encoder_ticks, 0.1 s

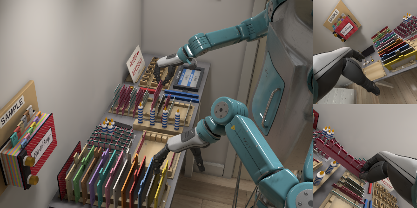R joints 1 56 -19 123 14 -66 60, 424 -350 172, 14 -1 -99, 95 -27 14, 0, tips 15 41 124, 24 53 126, 6 54 125. L joints 40 59 -48 139 35 -89 64, 390 230 267, 0 0 -100, -100 0 0, 96, tips 15 12 123, 21 -106 124, 4 -106 125. Torso joints 436. Base. Camera 480 1007 1016, -2 -82 -57, -100 0 3
2056,2683,1833,3449,2202,1294,2732,0,15,41,124,24,53,126,6,54,125,2504,2716,1500,3627,2447,1040,2775,96,15,12,123,21,-106,124,4,-106,125,436,0,0,2048

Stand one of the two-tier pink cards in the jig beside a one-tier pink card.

2095,2595,1761,3504,2112,1180,2739,0,16,50,121,23,49,124,6,50,124,2503,2717,1500,3627,2448,1041,2775,96,15,12,123,21,-106,124,4,-106,125,436,0,0,2048
